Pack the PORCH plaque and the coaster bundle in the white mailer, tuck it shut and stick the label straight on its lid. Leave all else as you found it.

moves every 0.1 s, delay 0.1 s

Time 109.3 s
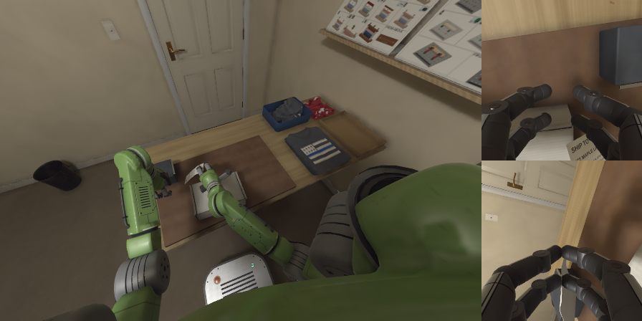C554 R461656350459538583540589479000t519494646i518507646m482506646r482493646e548641257 L418661328496599513472486595022t519519646i518481647m482481647r482519647e443621250

R554503469500505500500 L544508504496499499500
R550505471499504499500 L554509505496499499500
R536517478497503497500 L559510505496498498500
R521529487496502495500 L558511504496498498500
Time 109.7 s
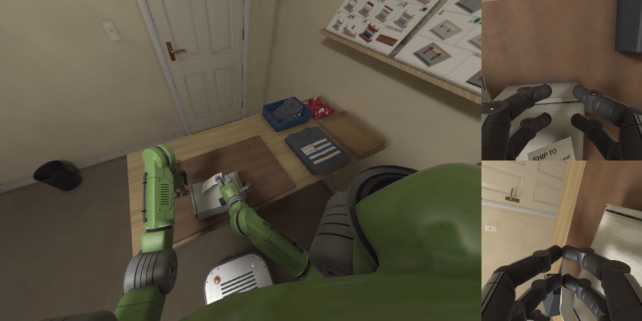C554 R483658338464539585540589476000t519494646i518507646m482506646r482493646e568637244 L438665330498600508470492595022t519519646i518481647m482481647r482519647e447622252

R511531493496501493500 L556510503496498498500
R507526495496501493500 L552509502496499498500
R505519495496500495500 L541507501497499499500
R504514496497500496500 L528504500498499499500
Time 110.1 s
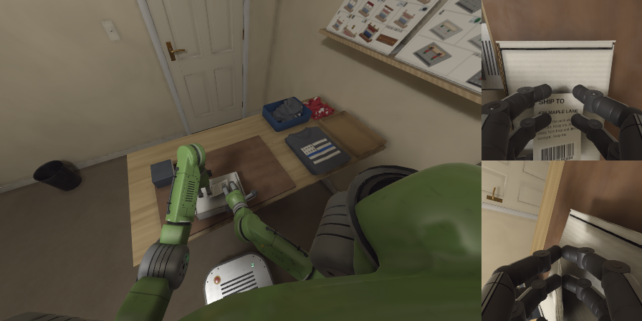C554 R488670335469547583547583470000t519494646i518507646m482506646r482493646e572636241 L461669332499600501468499595022t519519646i518481647m482481647r482519647e453623256

R503507497 L514501499
hold
R499500499
hold
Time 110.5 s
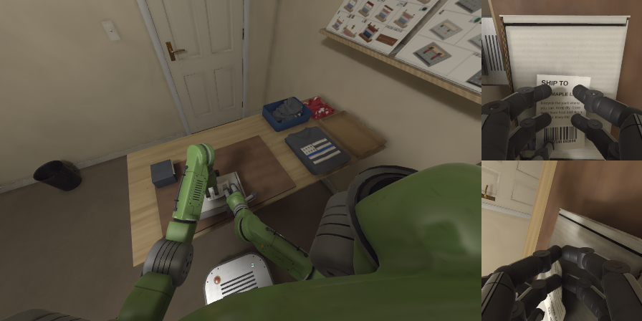C554 R489673335470550582549581469000t519494646i518507646m482506646r482493646e572636242 L466670332500600500467500594022t519519646i518481647m482481647r482519647e455623258

hold
hold
hold
R499500498 L499499500
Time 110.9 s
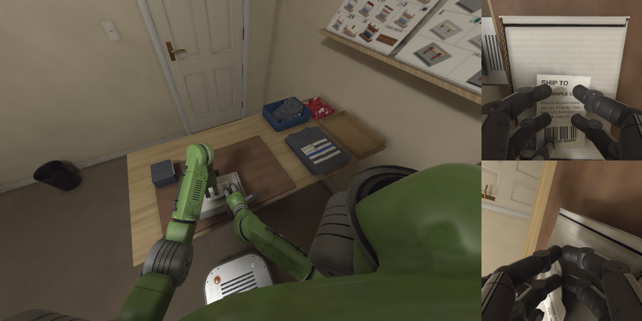C554 R489673335470550582549581468000t519494646i518507646m482506646r482493646e572636242 L466670332500600500467500595022t519519646i518481647m482481647r482519647e456623258

hold
hold
R500499499
hold
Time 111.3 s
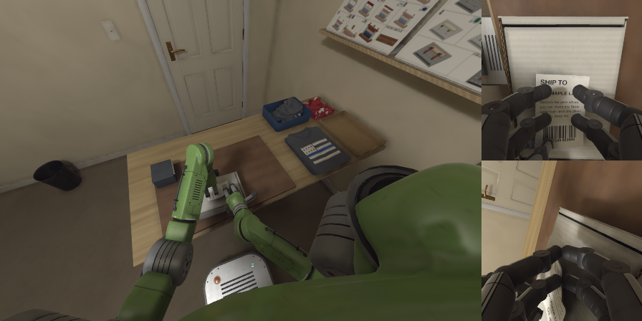C554 R489673335471550582549581468000t519494646i518507646m482506646r482493646e572636242 L466670333500600500467500595022t519519646i518481647m482481647r482519647e455623258

L502504498
L505512496
L505516496
L503515497
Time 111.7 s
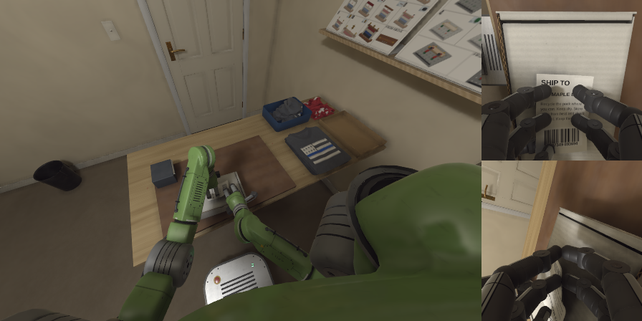C554 R489673335470550582549581468000t519494646i518507646m482506646r482493646e572636242 L467673332500600500467500595022t519519646i518481647m482481647r482519647e456624257

L500512498
L499509499
Rt500503499 L500506499
L500505499
